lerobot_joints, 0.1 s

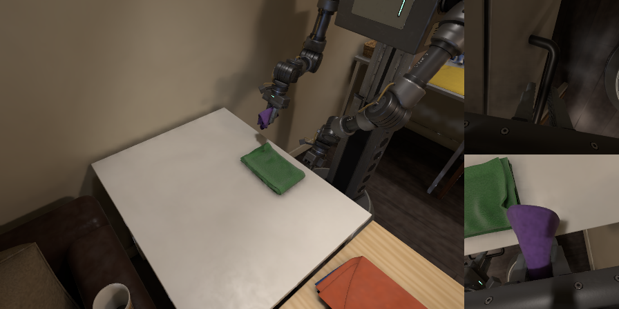R joints 2 5 -25 108 1 -92 19, 448 -141 914, 29 3 -96, 11 -99 0, 22. L joints 41 3 -123 66 -23 -58 58, 390 77 712, 48 9 -88, -87 -10 -48, 20. Torso joints 939. Base. Camera 1113 628 1627, -39 -63 -68, -85 52 0
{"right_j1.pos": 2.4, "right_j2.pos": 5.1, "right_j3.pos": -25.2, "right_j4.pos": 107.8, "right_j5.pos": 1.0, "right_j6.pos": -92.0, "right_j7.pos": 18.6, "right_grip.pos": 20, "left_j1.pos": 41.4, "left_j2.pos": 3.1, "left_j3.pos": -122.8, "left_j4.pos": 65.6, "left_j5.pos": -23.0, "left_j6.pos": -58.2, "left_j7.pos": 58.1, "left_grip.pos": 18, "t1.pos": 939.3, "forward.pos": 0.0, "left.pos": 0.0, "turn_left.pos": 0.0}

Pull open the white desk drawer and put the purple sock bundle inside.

{"right_j1.pos": 2.4, "right_j2.pos": 5.0, "right_j3.pos": -24.9, "right_j4.pos": 107.8, "right_j5.pos": 0.9, "right_j6.pos": -92.0, "right_j7.pos": 18.2, "right_grip.pos": 15, "left_j1.pos": 41.3, "left_j2.pos": 3.0, "left_j3.pos": -122.7, "left_j4.pos": 65.4, "left_j5.pos": -23.0, "left_j6.pos": -58.2, "left_j7.pos": 58.0, "left_grip.pos": 6, "t1.pos": 939.4, "forward.pos": -0.2, "left.pos": 0.0, "turn_left.pos": 0.0}
